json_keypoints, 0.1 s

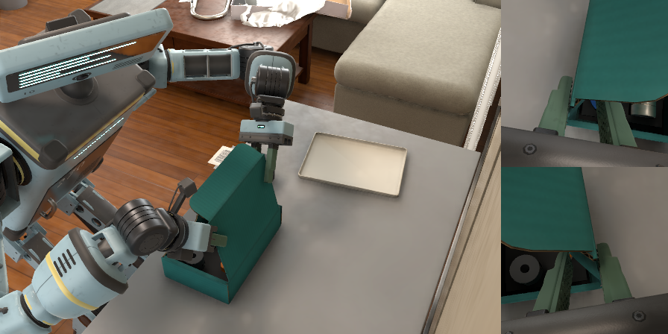R 550 -111 161, 20 67 -71, 96 1 28, 26. L 550 92 164, 21 -66 -72, -96 1 -28, 26. Base. Camera 957 -694 949, -37 67 -65, 88 47 -2
{"right": {"points": [525.7, -191.7, 247.0, 528.0, -111.4, 154.9, 572.0, -110.8, 168.0]}, "left": {"points": [525.5, 171.3, 250.3, 528.3, 91.7, 157.7, 572.0, 91.5, 170.4]}, "base": [0.0, 0.0, 0.000]}

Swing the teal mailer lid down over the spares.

{"right": {"points": [494.0, -192.1, 231.2, 512.7, -112.0, 141.1, 552.9, -111.3, 161.2]}, "left": {"points": [493.5, 171.8, 235.9, 512.8, 92.3, 145.3, 553.2, 92.0, 165.4]}, "base": [0.0, 0.2, 0.000]}
